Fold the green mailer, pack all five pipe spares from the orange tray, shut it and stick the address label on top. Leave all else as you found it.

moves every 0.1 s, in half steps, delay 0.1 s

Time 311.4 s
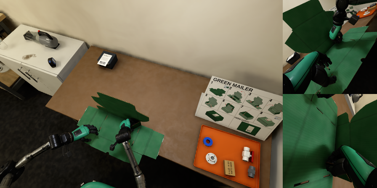C561 R463754322542590511443517580000t512537624i520552624m504550625r488549621l472551609e486730225 L404743310526597505427522435041t515481625i521425625m504425625r488424622l473422609e301731260

L560506424508512467500
R507532491 L571508407510514461500
L565508414509514464500
L550518435508512471500
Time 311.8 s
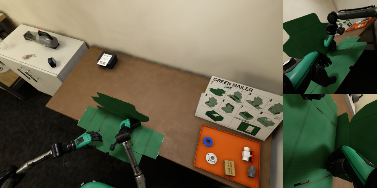C561 R463754322542590512443517580000t512537624i520552624m504550625r488549621l472551609e486730224 L418744292549587508430545444041t515481625i521425625m504425625r488424622l473422609e301739249

L531530458506510478500
L517548478504508479500
L507558497504508479500
L507548512505508481500
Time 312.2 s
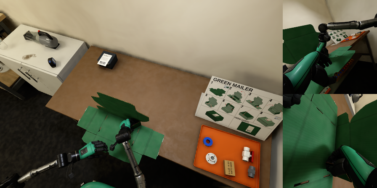C561 R463754322542590512443517580000t512537624i520552624m504550625r488549621l472551609e486730224 L423751286562578508434557450041t515481625i521425625m504425625r488424622l473422609e299741241

L508532527504506483500
L512514536502506484500
L514498540502504488500
L515468533496496501500
